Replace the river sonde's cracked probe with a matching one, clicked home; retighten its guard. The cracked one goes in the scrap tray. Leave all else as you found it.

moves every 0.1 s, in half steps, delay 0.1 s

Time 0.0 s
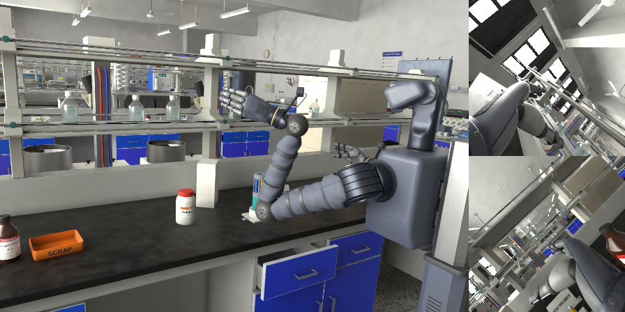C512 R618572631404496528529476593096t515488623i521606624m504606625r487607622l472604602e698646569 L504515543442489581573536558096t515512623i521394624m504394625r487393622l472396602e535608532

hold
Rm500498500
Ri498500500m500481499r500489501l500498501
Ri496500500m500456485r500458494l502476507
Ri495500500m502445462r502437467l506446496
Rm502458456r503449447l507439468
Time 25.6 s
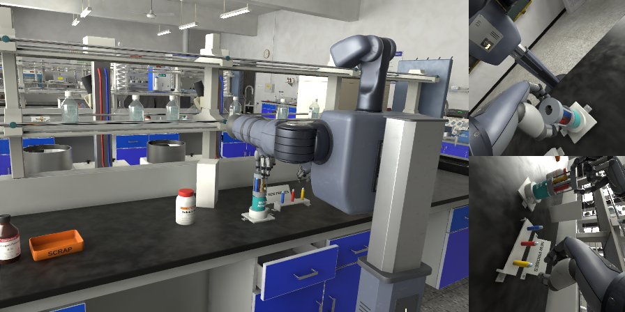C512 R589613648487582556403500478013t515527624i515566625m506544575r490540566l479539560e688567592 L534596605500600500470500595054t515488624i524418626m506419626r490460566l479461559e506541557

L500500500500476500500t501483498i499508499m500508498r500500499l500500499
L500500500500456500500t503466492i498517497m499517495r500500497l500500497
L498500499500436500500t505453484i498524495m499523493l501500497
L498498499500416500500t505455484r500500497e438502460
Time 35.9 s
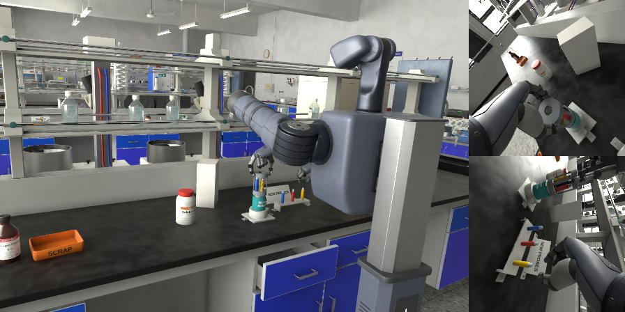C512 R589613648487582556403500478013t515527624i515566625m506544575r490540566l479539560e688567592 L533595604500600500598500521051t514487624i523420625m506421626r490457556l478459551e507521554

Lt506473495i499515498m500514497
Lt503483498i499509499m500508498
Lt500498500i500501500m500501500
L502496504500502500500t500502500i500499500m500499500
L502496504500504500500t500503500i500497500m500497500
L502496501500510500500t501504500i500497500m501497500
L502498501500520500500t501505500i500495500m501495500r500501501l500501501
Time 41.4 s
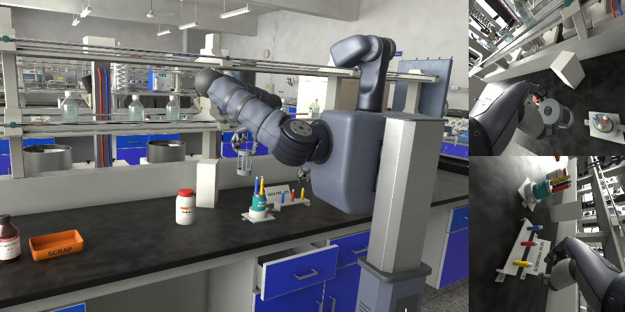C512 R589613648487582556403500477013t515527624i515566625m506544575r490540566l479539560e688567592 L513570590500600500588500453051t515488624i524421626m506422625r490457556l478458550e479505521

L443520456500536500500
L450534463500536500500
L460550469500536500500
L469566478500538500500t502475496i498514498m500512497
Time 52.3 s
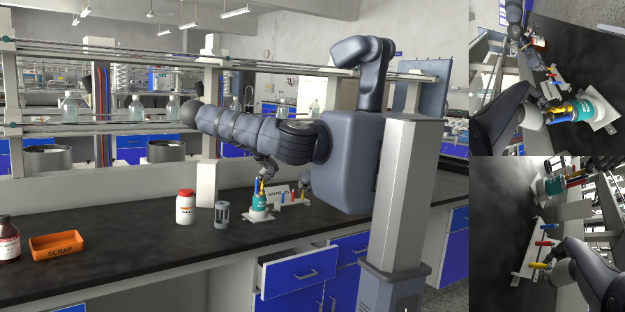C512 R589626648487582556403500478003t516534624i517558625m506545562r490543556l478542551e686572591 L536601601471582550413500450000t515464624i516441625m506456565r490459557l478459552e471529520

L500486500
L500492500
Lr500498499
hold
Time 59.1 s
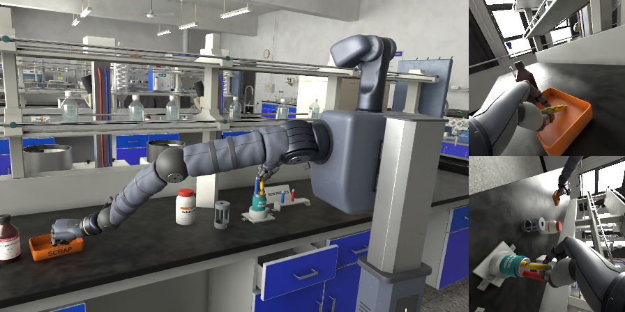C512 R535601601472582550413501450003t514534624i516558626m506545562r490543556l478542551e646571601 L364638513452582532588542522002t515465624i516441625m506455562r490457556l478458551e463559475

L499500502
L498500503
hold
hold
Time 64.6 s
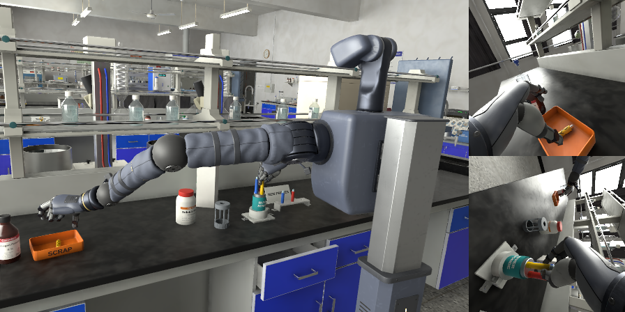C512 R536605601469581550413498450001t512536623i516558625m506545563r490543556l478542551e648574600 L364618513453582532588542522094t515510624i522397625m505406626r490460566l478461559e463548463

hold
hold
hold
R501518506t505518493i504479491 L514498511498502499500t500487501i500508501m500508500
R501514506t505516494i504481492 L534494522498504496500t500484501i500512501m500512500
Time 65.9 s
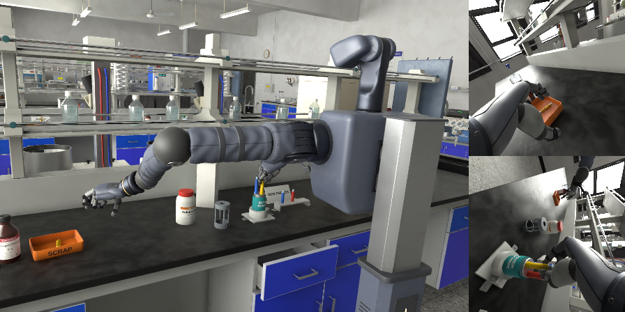C512 R535604601471582550413499450002t514535624i517558625m506545563r490543556l478542551e647573601 L396613530464590527593535508072t515497625i524409626m507409625r490460566l478461559e466542453

L594490549491510492500
L594492549490510489500
L594494549490510489500
L594494549492510490500
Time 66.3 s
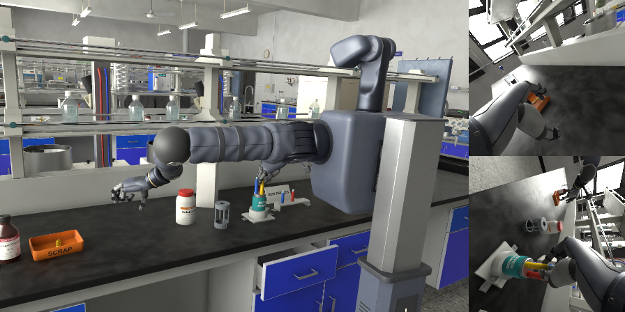C512 R535604601471582550413499450002t515534624i517558626m506545563r490543556l478542551e647573601 L417610539472593522596529499072t515497625i524410626m507409625r490460566l478461559e465542454

Ri501486495 L592494550491510492500
L593496551489510491500
L594498549490508489500e485514550
Rt501514496 L594498549490508489500e486512558
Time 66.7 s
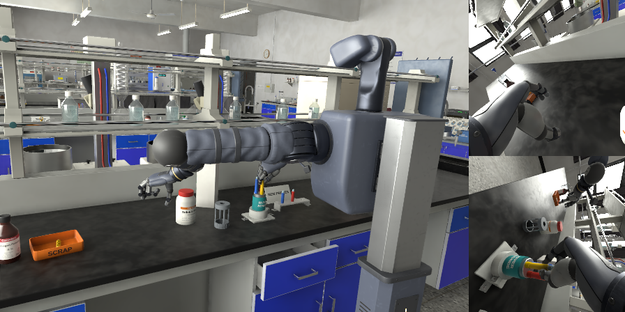C512 R535604601471582550413499450002t514534624i516558626m506545563r490543556l478542551e647573601 L437609550480596517597522490072t515497625i524410626m507409625r490460566l478461559e463545461

L593498551491510492500e488514566
L594500549491510492500e490514570
L594502549489510491500
L593502548489510491500
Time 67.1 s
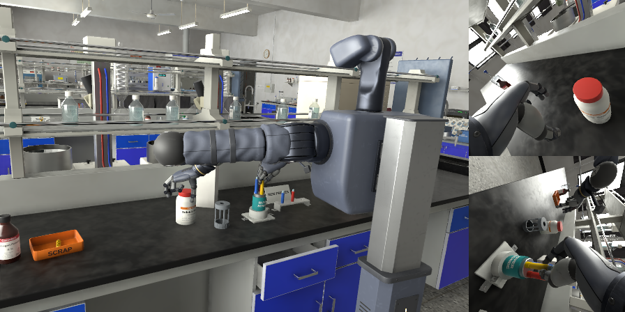C512 R535604601471582550413499450002t514534624i516558626m506545563r490543556l478542551e647573601 L458609560487598512597515482072t515497625i524410626m507409625r490460566l478461559e461548475

L594504549490510489500
L593504548492508490500
L590506549491508492500e512514589
L583506544491508492500e517510585
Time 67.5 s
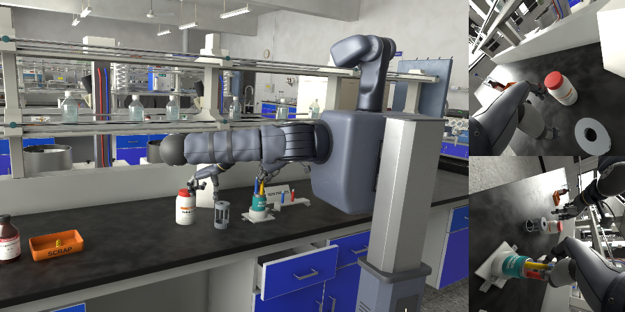C512 R535604601471582550413499450002t514535624i516558626m506545563r490543556l478542551e647573601 L479610570495600505597507475072t515497625i524410626m507409625r490460566l478461559e462552494

L564504534493506493500
L544502521496506495500
Rt500513495 L522502510
L509502504
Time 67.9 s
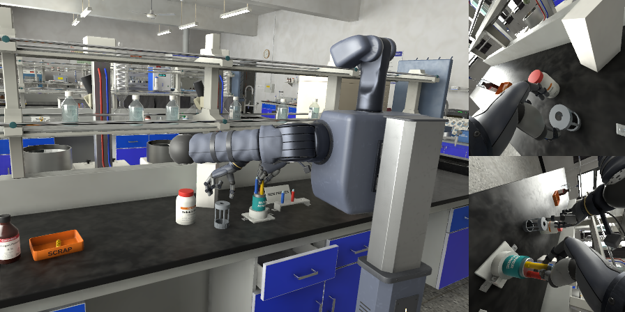C512 R535604601471582550413499450002t514535624i516558626m506545563r490543556l478542551e647573601 L493611577499600500595501470072t515497625i524410626m507409625r490460566l478461559e465554508

hold
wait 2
L500498500
hold
L501498498
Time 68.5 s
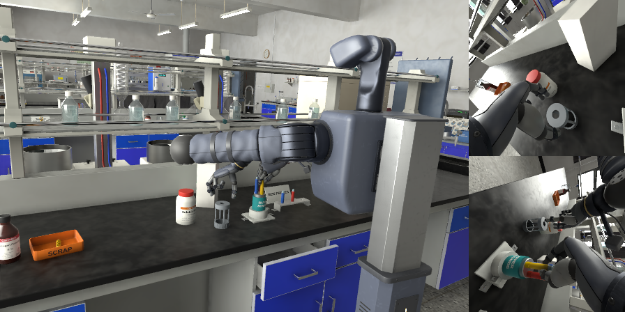C512 R535604601471582550413499450002t514534624i516558626m506545563r490543556l478542551e647573601 L495611577500600500595500469072t515497625i524410626m507409625r490460566l478461559e466555509

hold
hold
hold
Rt500507498i501493498 L500506500t500497500i500501500m500502500
Rt500499500i500499500 L500512500t501482499i499509500m500509499r500500498l501500499
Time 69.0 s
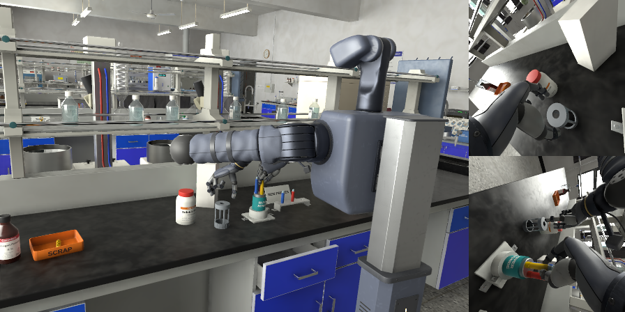C512 R535604601471582550413499450002t514534624i516558626m506545563r490543556l478542551e647573601 L495611577500600500595500469072t515496625i524410626m507410625r490460566l478461559e466555509

Rt500498500i500501500 L501516498t500496500i500502500m500503500r499500500l501500500
Rt500497500i500503500 L501516498t501480498i499512500m500511499r500500498l500500499
Rt500497500i500504500 L500516500t500508500i500497500m500497501r500500501l500500501
R501498498t500495500i499507499m500500502r500499502l500499501 L500516500i500497500
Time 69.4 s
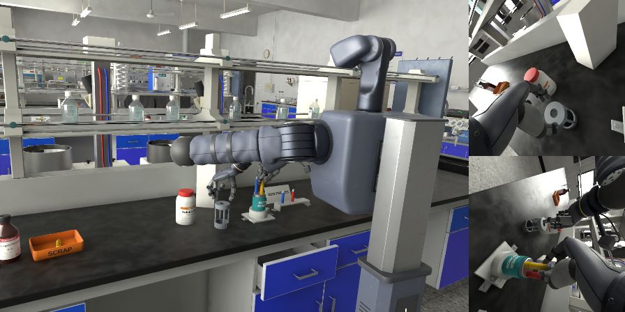C512 R535604601471582550413499450006t513532624i516560626m506545563r490543556l478542551e647573601 L495614577500600500595500469048t515482624i523418626m506418625r490460565l479461559e466556509

R505488492t501497500m500498506r500500504l501498505 L500516500m500494500
R511474483t501498500m500499504r500499504l500498504 L500516500
R519460479m500498505r500498506l501498506 L501516498
R527454480t501495500i500504500m500498504r500498505 L501516498
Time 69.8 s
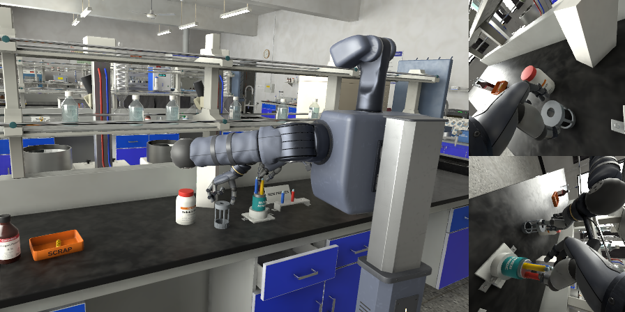C512 R537600598471582550413499450012t514528624i515567625m506544568r490542560l478540555e648572601 L495618577500600500595500469065t515493624i524413626m507413625r490460566l479461560e466558509

R546462503t501486500i500512500r500499504l501500504 L500514500
R563476531t501486500i500513500m500500502r500500502l500500502 L500512500t500496500i500503500m500504500
R575488553t500490500m500502503r500500502 L502508501t500490500i500511500m500510500
R578496563 Lt500489500i500504500m500505500r500500499l500500499
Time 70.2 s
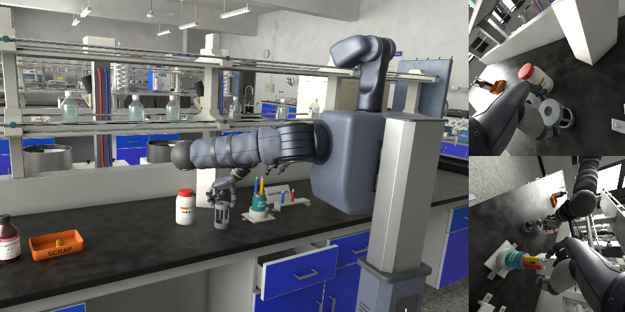C512 R548593601471582550413499450030t515516624i515579625m506542572r490541565l479539559e656568602 L495621577500600500595500469062t515492624i523414626m507415625r490460566l479461560e467559509

R577500564 Lt500498500r500500501l501500500
R576502566 Lt500494499i500504499m500504499r500501500
R576502566 Lt501477496i499514498m499514497r500500498l500499498
R576502566 Lt503460489i498522496m499522494r500500497l500500497
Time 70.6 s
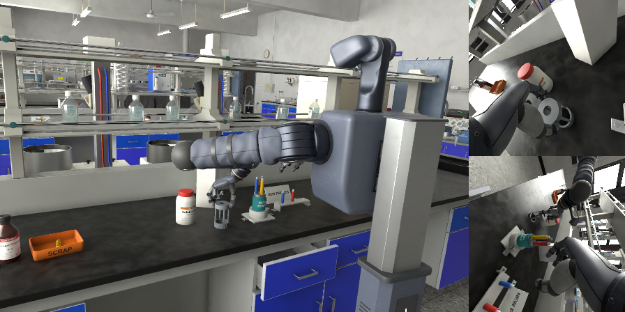C512 R565593615470582550413499450034t515513624i515581625m506544574r490540566l478539559e674565599 L495621577500600500595500469053t515487624i524420625m507418625r490460566l479461559e467560509

R578502567 Lt504455485i498523495m499523493r500500497
R578500567 Lt504454484i498524495m500524493r500500497l501499498
R575500565e547482478 Lt503456485i498523495m500523493r500500497l501499498
R569500559 Lt502462488i498520496m500520494r500500497l501499498
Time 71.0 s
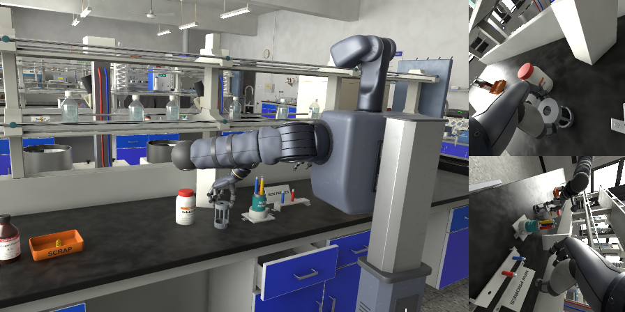C512 R582593629470582550413499450034t515513624i515581625m506544574r490540566l478539559e688562594 L495621577500600500595500469049t516485624i524421625m506420625r490460562l479460556e467560509

R553500546 Lt502469492i499516497m500517496r500500497l500500498
R535502530 Lt501477496i499512499m500513498l500500498
R516502515 Lt500484498i499508500m500509499r500499497l500500498
R504500505 Lt500488499i499506500m500508499l500499498
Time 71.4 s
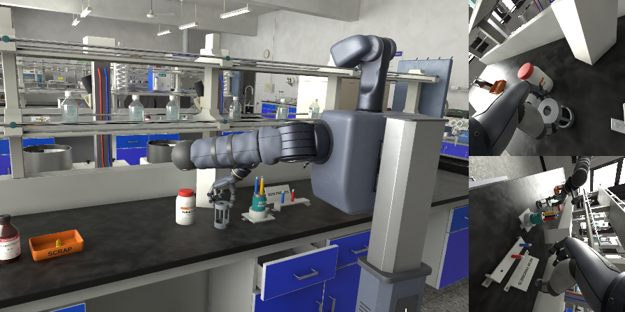C512 R592593637470582550413499450034t515513624i515581625m506544574r490540566l478539559e694560590 L495621577500600500595500469051t515486624i524421625m507420625r490460559l479460553e467559509

Lt500491499i499505499m500506499
Lt501489499r500499499l500499499
R501500498 Lt501482498i499507499m500509498r499498499
Lt502472494i499513498m499514496
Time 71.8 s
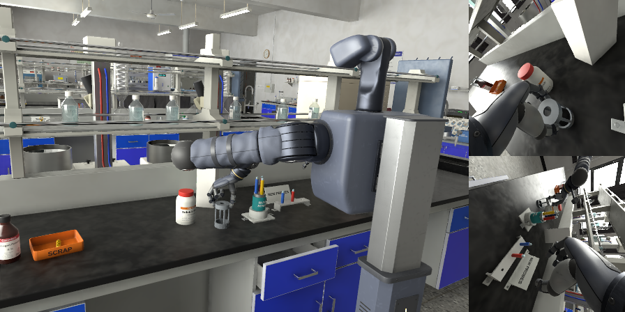C512 R592593638471582550413499450034t515513624i515581625m506544574r490540566l478539559e694560590 L495621577500600500595500469052t515488624i524421625m507420625r490459557l478459552e467559509

L500490500t503461489i498519496m499520494
L500470500m499519495e496482500
L500444500t503464491i498518497m500519495e493470500
L500416500t502467492i499516497m500518495e493464500
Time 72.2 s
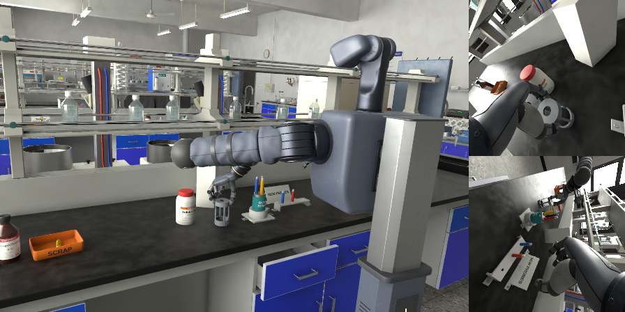C512 R592593638471582550413499450034t515513624i515581625m506544574r490540566l478539559e694560590 L495617577500600500595500469050t515486624i524422625m506420625r490458556l478459551e467558509

L501396498t502472494i499514498m500515497r500499499e494458501
R500498500 L500390500t501478496i499510499m500512498e493450500
L503390502t501483497i499508499m500509498e496432507
Re500500500 L508390505t500487498i499506499m500508498e502416516
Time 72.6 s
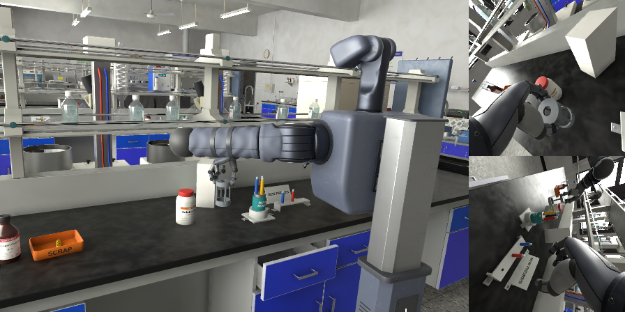C512 R592593638471582550413499450034t515513624i515581625m506544574r490540566l478539559e694560590 L495595577500600501595500469051t515486624i524421625m506420626r490457556l478459551e465549509

L522400517498500499500t500488499m500507499e511406526
L539416528t501482498i499508499m500510498e523408541
L557434541t502473495i499512499m500514497e538410558
L572456554t502464491i499516497m500518495e555416574
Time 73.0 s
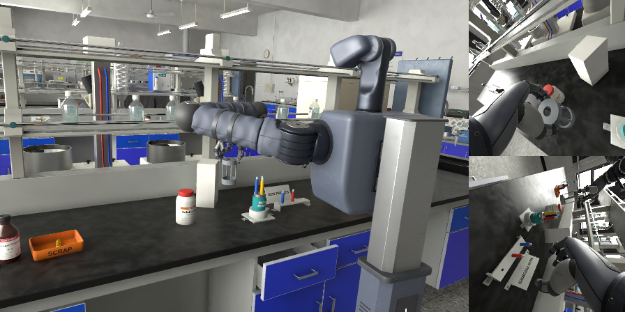C512 R592593638471582550413499450034t515513624i515581625m506544574r490540566l478539559e694560590 L501575581500600500595500470051t515487624i524422625m506420625r490457556l478459551e468530515

L584478562i498517497e568422580
L587492564t502466492i498516497e579430580
L587500564t502469493i498515498m500516496e587440575
L586502563t502472494i499513498m500514496e587460571
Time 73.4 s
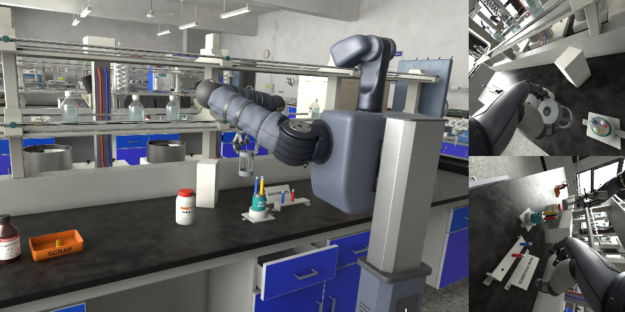C512 R592593638471582550413499450034t515513624i515581625m506544574r490540566l478539559e694560590 L519571594500600499595500470050t515487624i524422625m506421625r490457556l478459551e482513531

L572504554t501477496i499511499m500512497e571486560
L548510536t501480497i499509499m500511498e545502541
L524512518t501483498i499508499m500510498
L510506507t501484498i499507499m500509498
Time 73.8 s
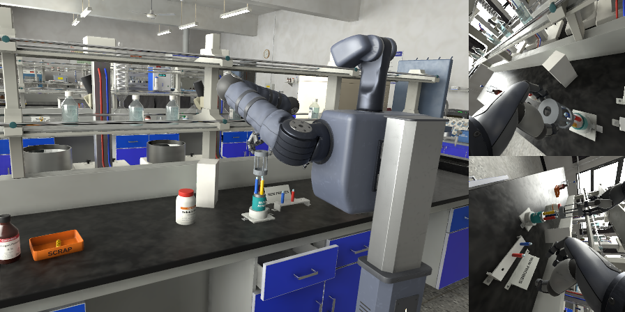C512 R592593638471582550413499450034t515513624i515581625m506544574r490540566l478539559e694560590 L533572604500600499595500470051t515487624i524422626m506420626r490457556l478459551e497508543

L503500502
Lt501478496i499510498m500511497
Lt502473495i498512498m500514497
Lt502470494i498513498m500515496
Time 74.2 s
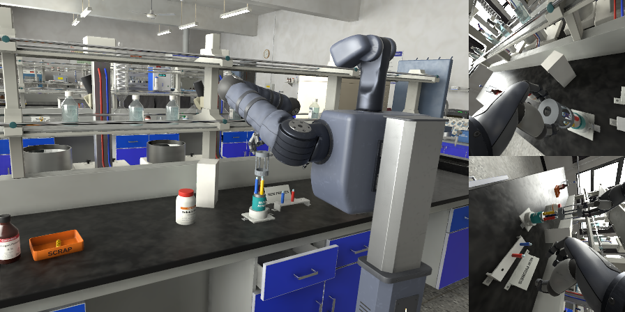C512 R592593638471582550413499450034t515513624i515581625m506544574r490540566l478539559e694560590 L534573605500600500595500470051t515487624i524422625m506421625r490457556l478459551e499509545

Lt502469493i498514498
Lm500515496
Lt502470494
Lt502471494i499514498
Lt502473495i499513498m500514496
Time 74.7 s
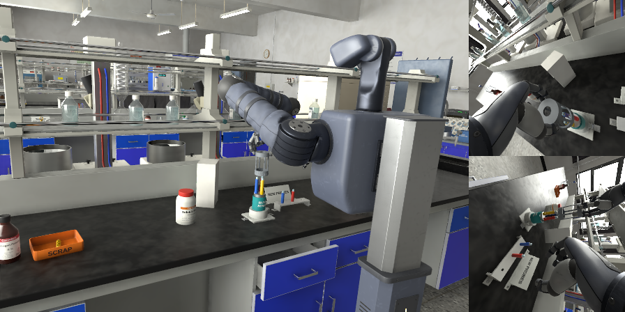C512 R592593638471582550413499450034t515513624i515581625m506544574r490540566l478539559e694560590 L533573605500600500595500470050t515487624i523422625m506421625r490457556l478459551e498509545

Lt501476496i499511499m500513497
Lt501478496i499510498m500512497
L501502498t501479497i499509499m500511498
Lt501480497m500510498
L500500500m500511498
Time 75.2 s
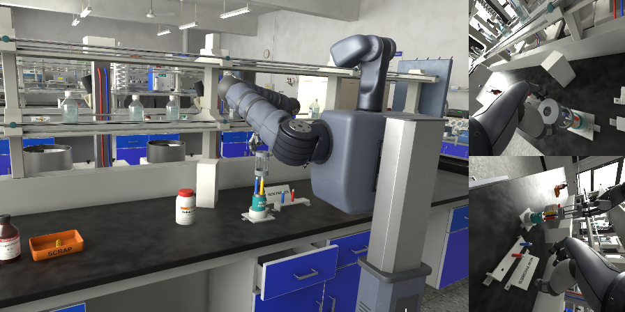C512 R592593638471582550413499450034t515513624i515581625m506544574r490540566l478539559e694560590 L534573605500600500595500470051t515487624i524422625m507421625r490457556l478459551e498509545

L498500499t501477496i498510498m500512497
L497510501t502475496i498511499m500513497
L494522501i498512498
L496536502t502473495m500514496
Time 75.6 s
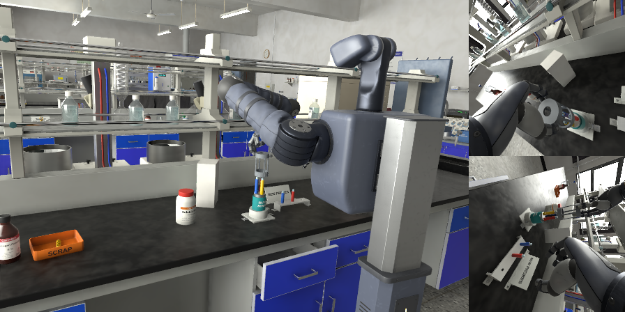C512 R592593638471582550413499450034t515513624i515581625m506544574r490540566l478539559e694560590 L533575605500600500595500469051t515487624i524422626m507420626r490457556l478459551e498509545

L499546502t502474495
L500550500
L501550498
L501546498
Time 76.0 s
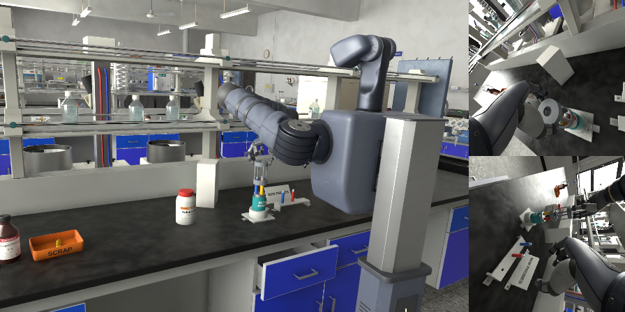C512 R592593638471582550413499450034t515513624i515581625m506544574r490540566l478539559e694560590 L533584605500600500595500470050t516487625i523422625m507421625r490457556l478459551e498514547

L501540498e505514508
L501530498
L501522498
L501520498
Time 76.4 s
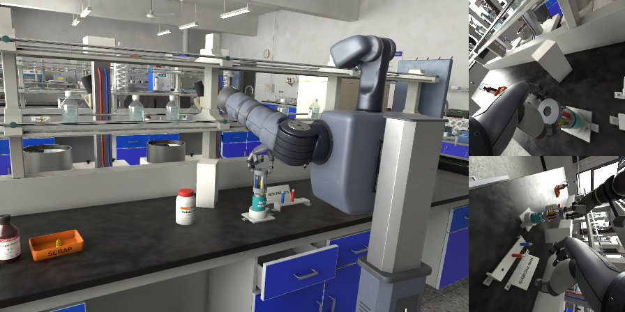C512 R592593638471582550413499450034t515513624i515581625m506544574r490540566l478539559e694560590 L533592605500600500595500470050t516487625i523422625m507421625r490457556l478459551e498518548

L501518498500502500500
L501512498500512500500
L501506498500526500500
L501504498500546500500t500473495
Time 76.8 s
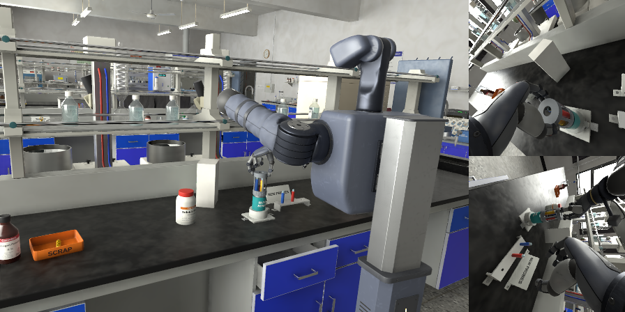C512 R592593638471582550413499450034t515513624i515581625m506544574r490540566l478539559e694560590 L533595605500600500593500464050t517487624i523422625m507421625r490457556l478459551e498520549

L501504498500568500500e459490464
L501506498498590499500
L501506498498604499500e434500436
L499506497500612500500
